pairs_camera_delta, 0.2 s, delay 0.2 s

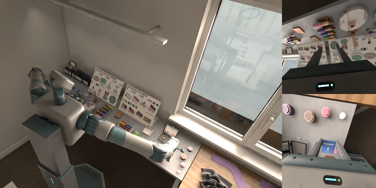R 250 548 1681, 0 68 73, -56 61 -57, 57. L -497 88 1932, 57 24 79, -66 -43 61, 60. Base. Camera 1560, 9 -75 -65

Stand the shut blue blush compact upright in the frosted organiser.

R: position x=-85 y=-66 z=+29 rotation rx=+12.6 ry=-4.3 rz=-19.4 grip=-10 | L: position x=+0 y=+0 z=+0 | base forward=+0 left=+0 turn_left=+0.0
